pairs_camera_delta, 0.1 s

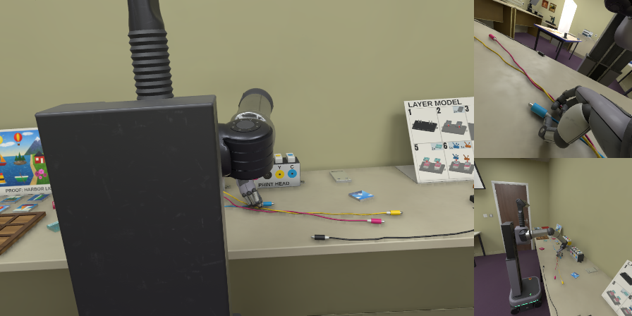R 78 151 1173, 50 84 23, -4 29 -96, 9, tips 15 24 90, 15 55 92, 6 36 62, -9 34 56. Base. Camera 490, -6 -96 -29

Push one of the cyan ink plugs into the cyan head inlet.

position x=+0 y=+5 z=+1 rotation rx=+0.0 ry=-0.2 rz=+0.5 grip=+1 thumb thumb_x=+0 thumb_y=+0 thumb_z=+0 index index_x=+0 index_y=+0 index_z=+0 middle middle_x=+0 middle_y=+0 middle_z=+0 ring ring_x=+0 ring_y=+0 ring_z=+0 | base forward=+0 left=+0 turn_left=+0.0
